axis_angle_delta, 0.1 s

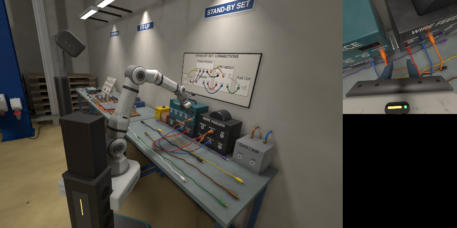R 534 -362 236, 29 -40 -87, -80 -60 1, 38. Base. Camera -637 -457 616, 93 19 -31, 23 -97 7

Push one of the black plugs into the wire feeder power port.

position: -4.0 -1.6 0.1; rotation: 0.04 0.04 -1.00 9.0
base: 0.0 0.0 0.0
